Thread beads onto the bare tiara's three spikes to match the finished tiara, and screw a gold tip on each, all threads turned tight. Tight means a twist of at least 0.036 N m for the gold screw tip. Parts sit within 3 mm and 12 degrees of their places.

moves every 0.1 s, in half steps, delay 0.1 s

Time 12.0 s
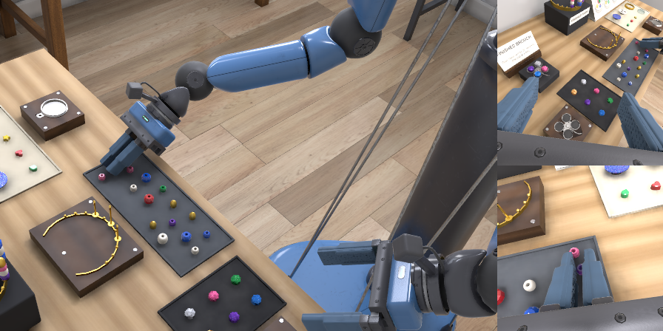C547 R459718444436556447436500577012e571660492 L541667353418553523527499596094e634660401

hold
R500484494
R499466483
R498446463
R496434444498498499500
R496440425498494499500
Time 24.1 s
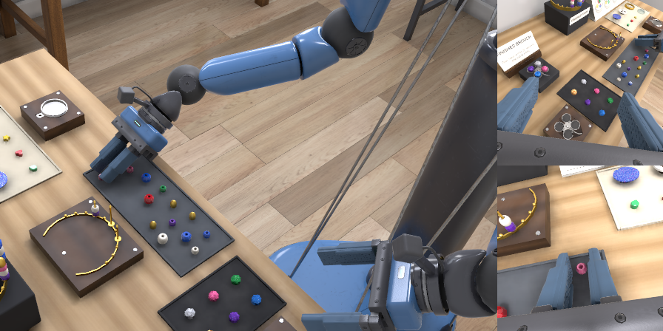C547 R456717439437555445434500575022e566659490 L541667353418553523527499596094e634660401

hold
hold
R500500500498500499486
hold
hold
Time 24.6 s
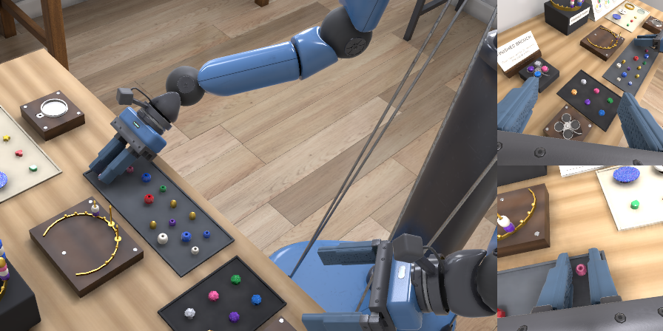C547 R456718439437555445434500575022e566659490 L541667353418553523527499596094e634660401

hold
hold
hold
hold
R501500498500500500495
hold
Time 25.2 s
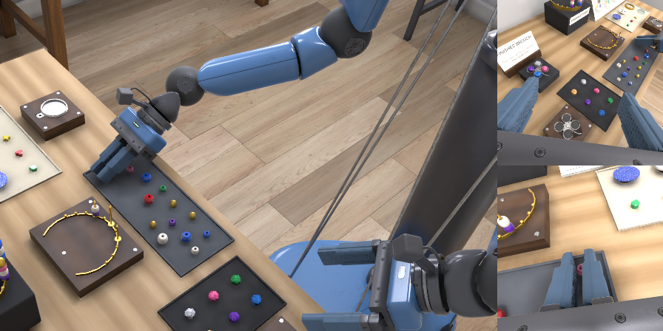C547 R456718439437555445434500575012e566659490 L541667353418553523527499596094e634660401

hold
hold
R499484496
R500466487
R503448473
R504436457
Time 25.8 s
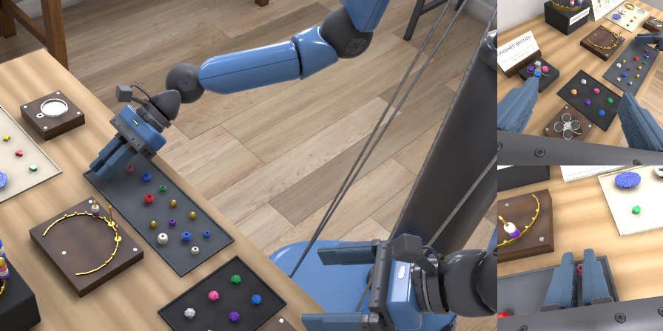C547 R456714437437555445434500575012e567659490 L541667353418553523527499596094e634660401

R504440438500496500500
R505454424500494500500
R502466425499496502500
R503480436500496500500
R504494451500496500500
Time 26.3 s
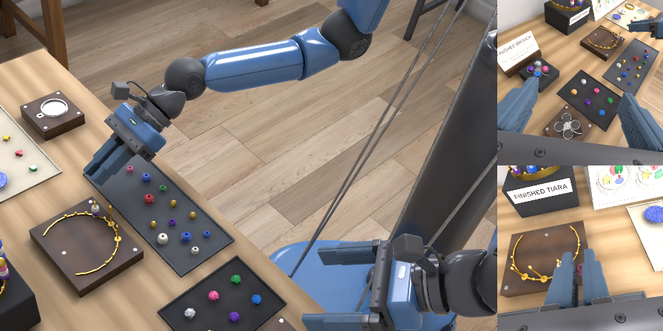C547 R457700420438555444433500574012e565659487 L541667353418553523527499596094e634660401

R503506465
R502508482
R500504494
hold
hold
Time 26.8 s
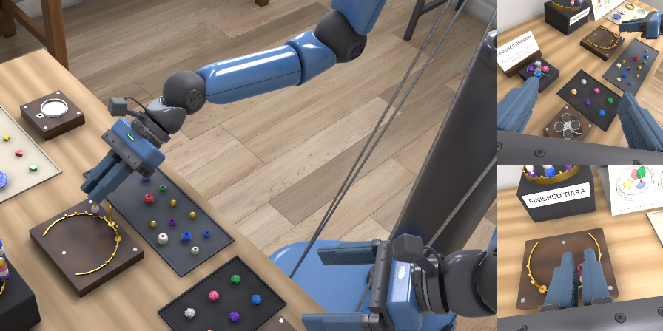C547 R457701412439555443431500573012e562658485 L541667353418553523527499596094e634660401

R502502501
R502506501
R500510500
R500512500
R500514500
R500516500
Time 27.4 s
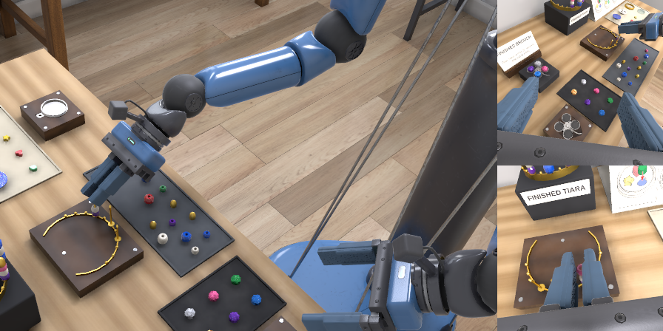C547 R457703412439555443431500573012e562658485 L541667353418553523527499596094e634660401

R500512500
R500506500500500500510
R502502501500500500506
hold
hold
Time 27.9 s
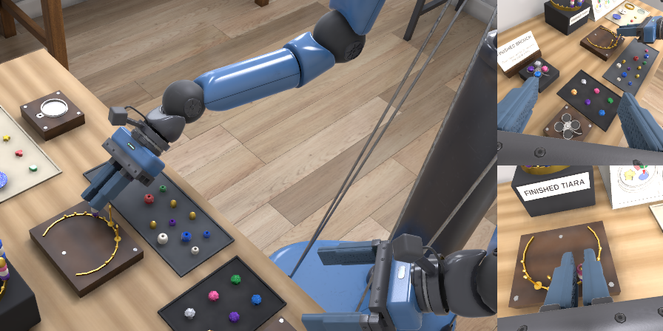C547 R457705412439554442431500573014e562658484 L541667353418553523527499596094e634660401

hold
hold
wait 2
R511494510
R529490520500500500504
R553494524501496498500
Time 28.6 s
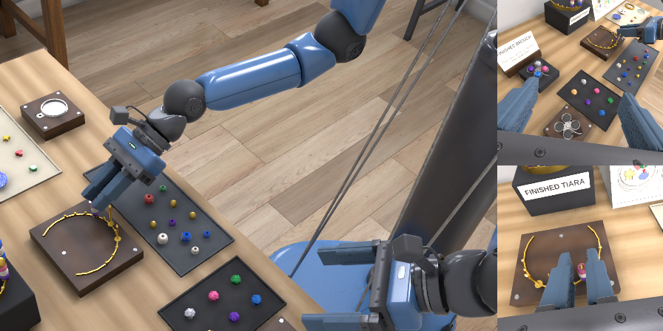C547 R459705413439555442431500573018e563658485 L541667353418553523527499596094e634660401

R577504522501490498500
R590516516503486499500
R592526508503484499500
R583528503503486497500
R569524502503488497500
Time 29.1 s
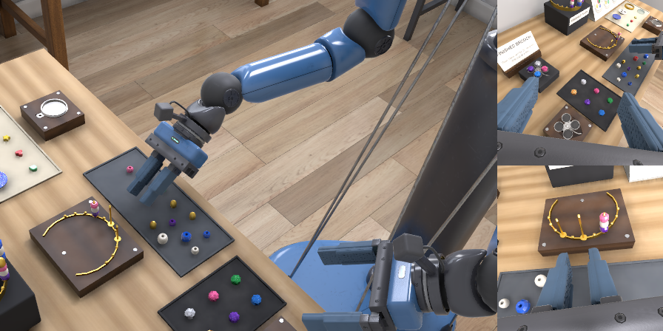C547 R479708418446557438425500566022e579660494 L541667353418553523527500596094e634660401

R554516502501490498500
R540512501500492500500
R523506501
R510504501500498500500
hold
